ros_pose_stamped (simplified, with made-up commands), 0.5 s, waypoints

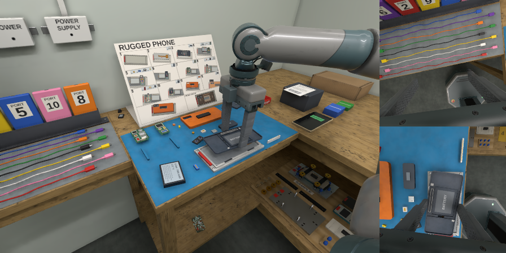R 465 -369 51, 0 -1 -100, -100 5 0, 79. L 554 249 227, 0 0 -100, 0 -100 0, 128. Base. Head -28 34. Camera 132 -42 384, 73 -39 -56, -47 -88 0
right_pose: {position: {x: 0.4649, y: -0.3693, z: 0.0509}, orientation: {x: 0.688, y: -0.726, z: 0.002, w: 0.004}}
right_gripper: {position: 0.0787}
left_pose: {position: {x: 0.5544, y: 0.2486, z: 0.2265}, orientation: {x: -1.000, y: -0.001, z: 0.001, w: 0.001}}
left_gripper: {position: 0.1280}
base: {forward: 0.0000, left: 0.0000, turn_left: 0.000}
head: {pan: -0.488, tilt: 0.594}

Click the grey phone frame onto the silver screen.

right_pose: {position: {x: 0.4585, y: -0.3560, z: 0.0392}, orientation: {x: 0.732, y: -0.681, z: 0.000, w: -0.001}}
right_gripper: {position: 0.0682}
left_pose: {position: {x: 0.5543, y: 0.2485, z: 0.2266}, orientation: {x: -1.000, y: -0.001, z: 0.001, w: 0.001}}
